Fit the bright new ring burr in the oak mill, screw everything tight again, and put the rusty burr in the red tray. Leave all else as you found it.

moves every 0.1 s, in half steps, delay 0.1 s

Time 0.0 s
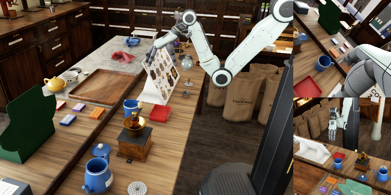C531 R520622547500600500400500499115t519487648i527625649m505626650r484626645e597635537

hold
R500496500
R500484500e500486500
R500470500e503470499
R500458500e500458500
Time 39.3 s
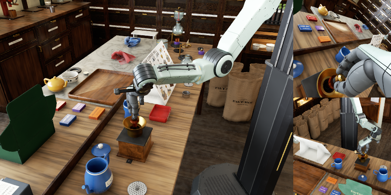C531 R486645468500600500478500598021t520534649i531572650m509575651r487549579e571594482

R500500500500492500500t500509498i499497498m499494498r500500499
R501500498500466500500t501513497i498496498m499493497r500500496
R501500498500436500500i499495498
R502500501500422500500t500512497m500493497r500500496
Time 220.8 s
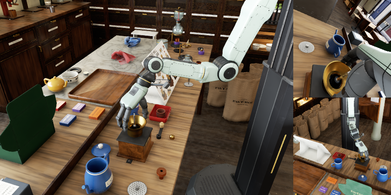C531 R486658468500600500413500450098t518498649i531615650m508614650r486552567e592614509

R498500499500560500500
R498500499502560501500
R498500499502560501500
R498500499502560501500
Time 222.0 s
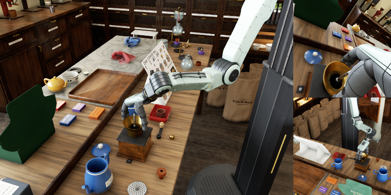C531 R486658468499600499446500584098t518498648i531615650m508614650r486552567e580606490

R499500502501580498500
R499500502501578498500
R499500502501572498500
R499500502501546498500
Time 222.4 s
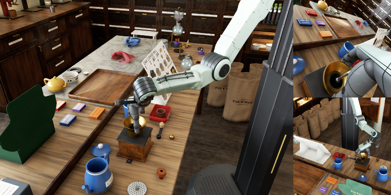C531 R486658468498600500501500600098t519497649i531615650m508614650r486552567e565594482

hold
hold
hold
Rt500507501i500497500m500497500
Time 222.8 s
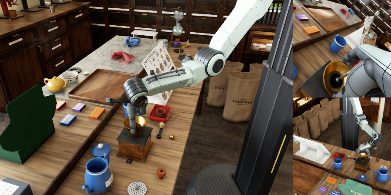C531 R486658468499600500508500600098t519497649i531615650m508614650r486552567e562592481

Rt499500500i499500500m500501500
Rt499500500i500501500
R500500500501494498500t500499500m500501500
R500500500501466498500i500501500m500501500
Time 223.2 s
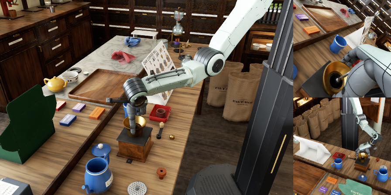C531 R486658468499600500508500600101t519495648i530616650m508615650r486552567e563592481

R500500500500438500500t500499500i500502500m500502500
R502500501499424502500t500496500i500505500m500505500r500500501
R502498501502420501500t500496500i500505500m500506500r500498505
R502500501502420501500i500502500r501497508
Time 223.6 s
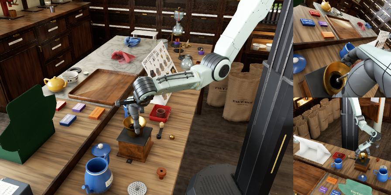C531 R486658468500600500462500593108t519492648i530620650m508618650r486552568e577604488

R500502500499420502500r501497508
R500502500499422502500r501498507
R500500500499424502500i500501500r500499505
R500500500499426502500
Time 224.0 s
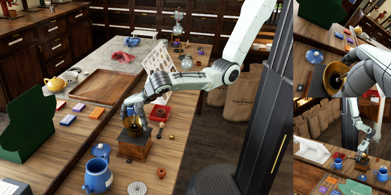C531 R486658468500600500416500555111t519491648i530621650m508621650r487548577e589612498

R502500501499430502500
R500500500500434500500
R500500500500438500500
R500500500497438501500
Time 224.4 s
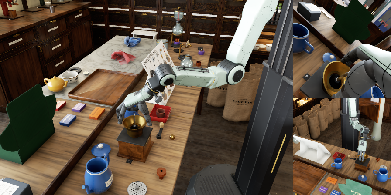C531 R486658468500600501400500506112t519491648i530622650m508621650r487548579e595614505

R500502500497440501500
R500500500498442499500
R500500500500442500500
R498500499500440500500
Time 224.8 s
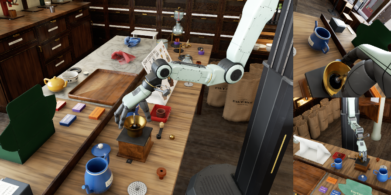C531 R486658468500600501408500461112t519491648i530622650m508621650r487548579e593614508

R500500500498438499500
R499500502498436499500
R499502502500434500500
R500500500500430500500
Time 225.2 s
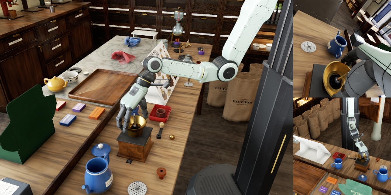C531 R486658468499600500436500423112t519491648i530622650m508621650r487548579e585612510

R500500500501426498500
R500500500501422498500
R499498502501420498500
R500498500501422498500
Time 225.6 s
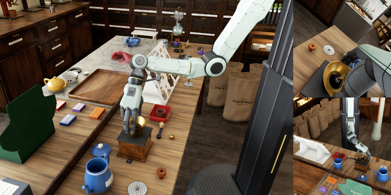C531 R486658468499600500489500401112t519491648i530622650m508621650r487548579e568604509

R500498500501424498500
R500500500501430498500
R500498500501458498500
hold
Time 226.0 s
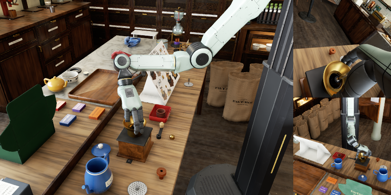C531 R486658468499600500541500409112t519491648i530622650m508621650r487548579e554592506

hold
hold
R500500500t501503500i500498500m501498500
Rt501506500i500496500m501495500
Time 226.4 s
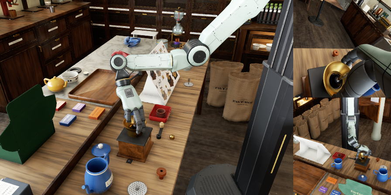C531 R486658468499600500542500409112t519491648i530622650m508621650r487548579e554592506

Ri500496500
R500500500500502500500t500505500i500496500m500495500
Rt500501500i500496500m500495500
Ri500499500m500495500
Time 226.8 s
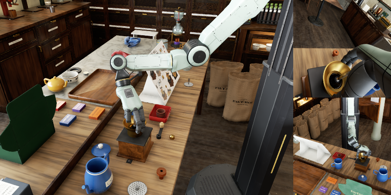C531 R486658468499600500542500409101t519496648i530616650m508615650r487548579e554593506

Rt500505501m500499500
R500500500500502500500t500512501i500498500m500497500r500500498
Rt500518501i500494501m500494500r500500496
Rt501518501i500493501m500493500
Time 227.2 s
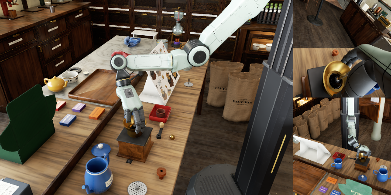C531 R486658468499600500541500409098t519498649i531616650m508615650r487548578e554593506

Rt501518501i500492501m500491500r500500496
R501498498500506500500t501517501r500500497
R501498498500534500500r500500497
R501498498500562500500i499492501r500501497
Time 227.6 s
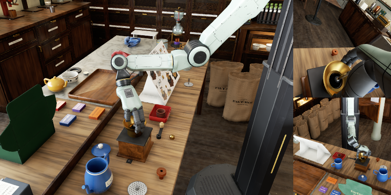C531 R486658468500600500531500405097t519499648i531615650m509614650r487548573e557595507

R502498501500574500500
R503500499499578502500r500501497
R501500498499580502500
R501498498499578502500t502518501r500501497
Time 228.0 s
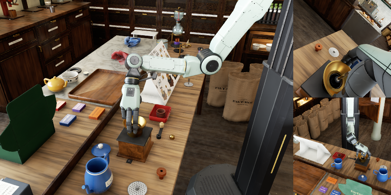C531 R486658468500600500467500406097t519499648i531615650m508614650r487550570e574607510

R501498498499574502500
R498498499499572502500
R499498497499568502500r500502499
R501498498499564502500
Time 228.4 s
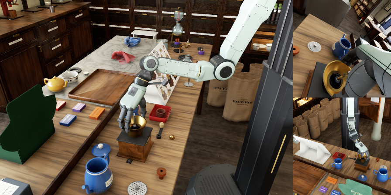C531 R486658468500600500428500431097t519499648i531615650m508614650r487551568e588613509

R498498499499562502500
R498498499502562501500
R498498499501560503500
R498498499501560503500
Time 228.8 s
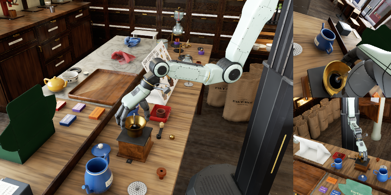C531 R486658468500600500405500470097t519499648i531615650m508614650r487552567e595615507

R498498499500562500500
R498498499500562500500
R498498499501562503500t505517501i498492501
R497498498501566503500t509517502m499492500
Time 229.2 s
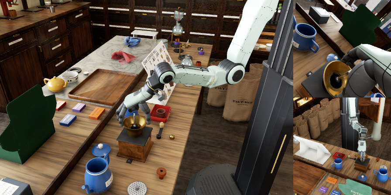C531 R487658468500600499401500515096t513500648i532615650m509614650r487552567e595614504

R497496498502570501500t513517502
R497496498502576501500
R496496495502580501500t519518502i496492501
R496496495502582501500t512518502m499494500
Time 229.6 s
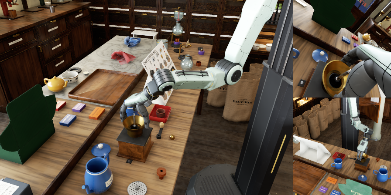C531 R487659468500600500422500563096t516499648i531615650m508613650r487552567e587611496

R495496497500584500500
R499496502501586498500
R498494503503584499500
R501494503501582498500t504517501
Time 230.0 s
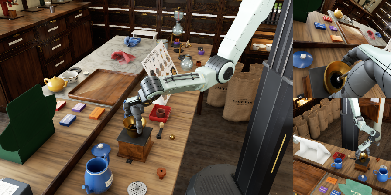C531 R486659468500600500472500596096t520499649i531615650m508614650r487552567e572601485

R501494503500576500500
R496494502500550500500t510517501
Rt516518502
hold
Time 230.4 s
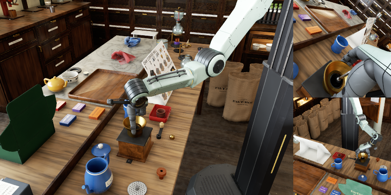C531 R486659468500600500506500600096t519499649i531615650m508614650r487552567e563593481

hold
Rt504509501i498496501m500496500
Rt499500500i500499500m499500500
Ri500501500m500501500
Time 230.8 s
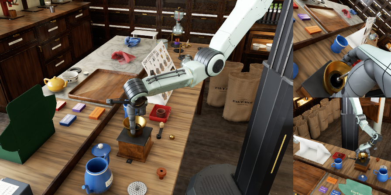C531 R486659468499600500506500600098t520498649i531616650m508614650r487552567e563593481

R501494503t499500500
R502486501t500501500i500501500m500501500
R502476501t500500501i500501500m500502500
R500472500t500496500i500505500m500505500r500500501
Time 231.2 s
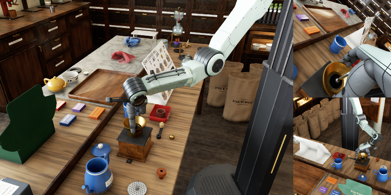C531 R486656468499600500508500600101t519496648i531617650m508617650r487552567e562592481

R500474500t500493500i500506500m500507500r500498505
Ri500504500m500505499r500499506
R500496500t501498500r500499506
Rr500499506
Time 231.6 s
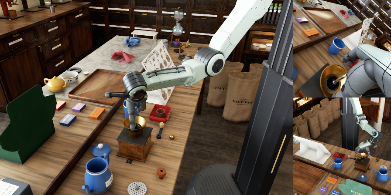C531 R486652468499600500508500600114t519490648i531622650m508622650r487551573e563592481

Rr500498505
R500498500500498500500t500503500i500498500m500498500r500498505
R500488500500484500500t500506500i500494500m500494500
R501476498500470500500t500509500i500492500m500491500
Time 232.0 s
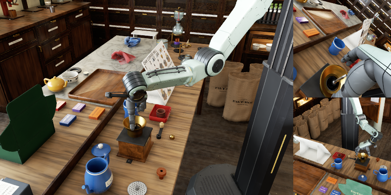C531 R486651468500600500503500600108t520493649i531619650m508620649r487548579e564594481

R503470499500466500500t500510500i500490500m500489500
R502466501502466501500t500510500i500490500m500489500
R500462500502466501500t500511500i500489500m500489500
R501460498500468500500t500511500i500489500m500489500
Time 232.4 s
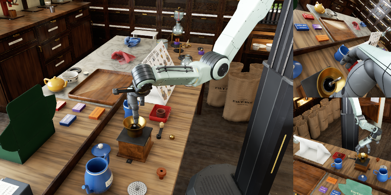C531 R486643468499600500477500597082t520505649i531607650m508607649r487548580e570599484

R510470487500472500500t500512500i500489500m500489500
R519482474500474500500t500510500i500489500m500489500
R524494465500472500500t500509500i500495500m500495500
R523500464500466500500t500502500i500495500m500495500
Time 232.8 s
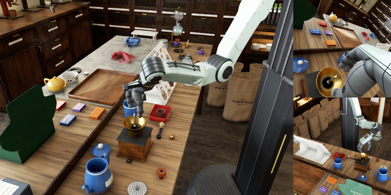C531 R490639463500600500456500590057t520518649i531594650m508594650r487548580e576603485

R523504464500464500500t500502500i500497500m500497500
R523504467500464500500t500499500i500499500m501500500
R523504467500462500500t500506500i499497500m500498500r500500499
R523504467500462500500t500502500i500499500m500499500r500500501
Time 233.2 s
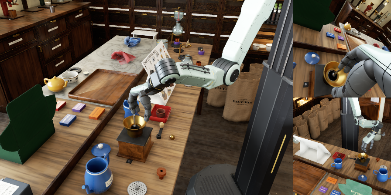C531 R495640455500600500430500571051t520521649i531591650m508592650r487548579e584607487

R523506467500464500500t500504500i500497500m500498500r500500499
R522508466500464500500t500499500i501500500r500500501
R522508466500462500500
R522508469500462500500i500501500
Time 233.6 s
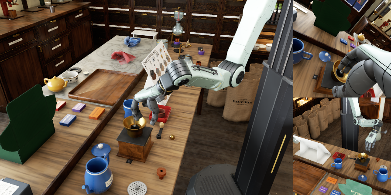C531 R500641448500600501414499552049t520522649i531590650m508591649r487548580e590610489

R523506467497464501500
R523506467497464501500
R522508466500462500500
R521508468500462500500
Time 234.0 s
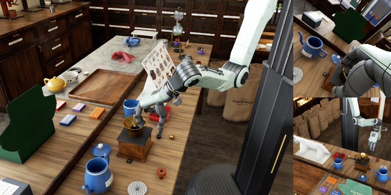C531 R505642441499600501403499525050t520522649i531590650m508591649r487548580e596612492

R522510469498464499500
R523512467498464499500
R523512467500462500500
R522512469500462500500
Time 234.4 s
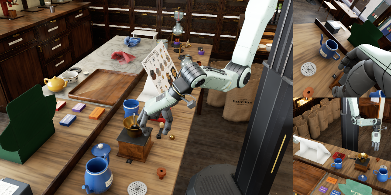C531 R510645434500600501400500497050t520522649i531590650m508591649r487548580e599614495

R520514470498464499500
R519518471498464499500
R516524477500466500500
R512524484499470502500
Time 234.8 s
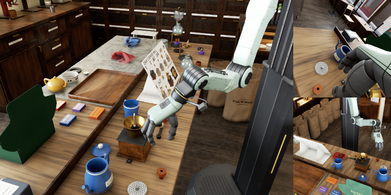C531 R514649427500600501405500470050t520522649i531590650m508591649r487548580e602615497

R507516492497482501500
R503506499498494499500
hold
hold
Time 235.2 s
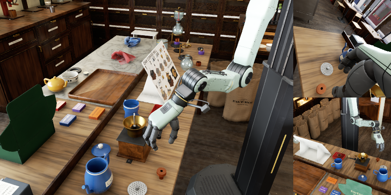C531 R515651426499600500408499462050t520522649i531590650m508591649r487548580e602615498

hold
R500508500e500508500
R500522500e500522500
R500538500e500536500
R500550500e502542501
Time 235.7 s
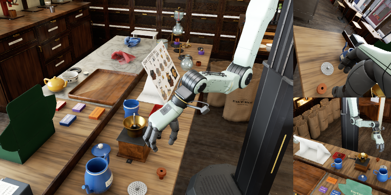C531 R515655426499600500408499462050t520522649i531590650m508591649r487548580e602620498

R500552500e502542501
R500542500e500540500
R500538500e500540500
R500536500e500540500
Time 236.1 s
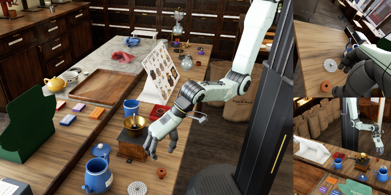C531 R514665426499600500408500462050t520522649i531590650m508591649r487548580e603629499

R500540500e500540500
R500538500e500540500
R500536500e500540500
R500524500e497538498
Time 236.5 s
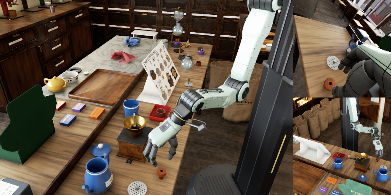C531 R514674426499600500408499462050t520522649i531590650m508591649r487548580e603637499

R500510500
hold
hold
hold
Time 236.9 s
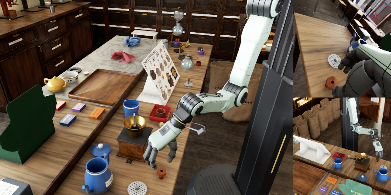C531 R514676426499600500408499462050t520522649i531590650m508591649r487548580e602640498

hold
R500520500
R501538498
R501550498
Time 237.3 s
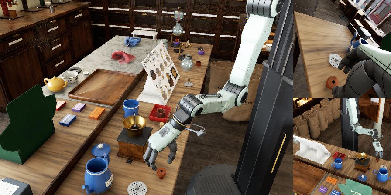C531 R514681426500600500408500462050t520522649i531590650m508591649r487548580e603640499

R500550500
R500540500
R500526500
R500512500
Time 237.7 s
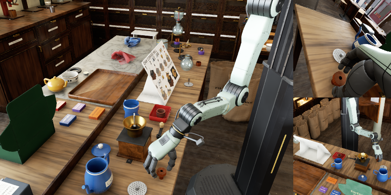C531 R514689426500600500408500462050t520522649i531590650m508591649r487548580e604641500

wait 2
Rt500502500i500498500m500499500
Rt500505500i500494500m500496500
R500500500500498500500
Rt500505500i500494500m500496501
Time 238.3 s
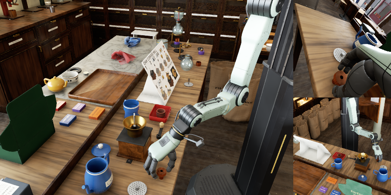C531 R515689426499600500408499461042t520525649i531586650m508587649r487548580e604641500

Rt500505500i500494500m500496501
Ri500494500m500495500
R500500500500498500500t499505500i500494500m500494500
Rt499499500i500499500m500494500
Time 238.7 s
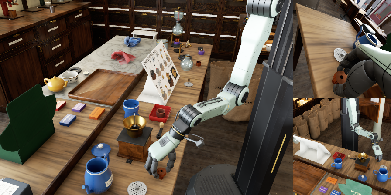C531 R515689426499600500408499461034t520528649i531581651m508582650r487548580e604641500

Rm500495500
Rt501506499i499496499m500499499r500500499
Rt501513497i499493498m500498498r500500497
R500500500r500500496
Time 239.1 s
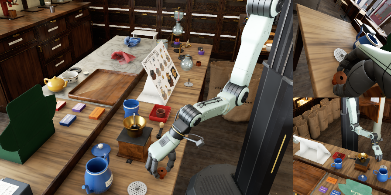C531 R515689426499600500408500460033t519528649i531579650m508580650r487548579e604641500

R500494500t501513497m500496498
R500488500500504500500i499493499m500495499r500500496
R500486500i499492498m500495498
R500486500r500500497
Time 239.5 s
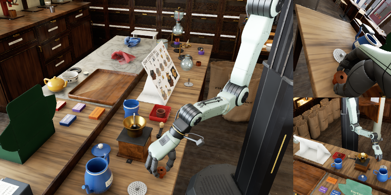C531 R515687426500600500408500462031t519529648i531580650m508581650r487548574e604641500

R498490499t502513498m499494498r500501497
Rt502515497i499491498r500501497
Rt502517496m500493498r500501497
Ri498491498m500494498r500501497
